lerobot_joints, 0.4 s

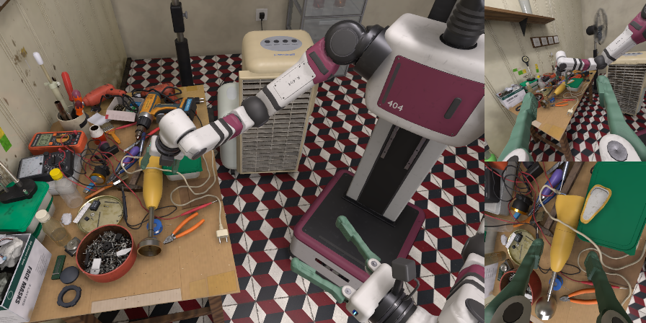R joints 28 35 78 8 -101 -49, 474 -518 124, 9 -43 -90, -68 63 -37, 72. L joints 48 12 75 105 -89 -54, 514 -16 317, -20 -98 -1, -98 20 8, 100. Torso joints 494. Camera 797 35 813, -52 -41 -75, -62 78 0
{"right_j1.pos": 27.6, "right_j2.pos": 35.5, "right_j3.pos": 78.3, "right_j4.pos": 8.4, "right_j5.pos": -100.7, "right_j6.pos": -49.3, "right_grip.pos": 72, "left_j1.pos": 48.3, "left_j2.pos": 11.7, "left_j3.pos": 75.2, "left_j4.pos": 105.0, "left_j5.pos": -89.4, "left_j6.pos": -54.1, "left_grip.pos": 100, "t1.pos": 494.1}

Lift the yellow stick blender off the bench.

{"right_j1.pos": 28.5, "right_j2.pos": 34.2, "right_j3.pos": 71.7, "right_j4.pos": 7.0, "right_j5.pos": -95.0, "right_j6.pos": -50.0, "right_grip.pos": 72, "left_j1.pos": 48.3, "left_j2.pos": 11.7, "left_j3.pos": 75.0, "left_j4.pos": 105.0, "left_j5.pos": -89.5, "left_j6.pos": -54.2, "left_grip.pos": 100, "t1.pos": 494.0}
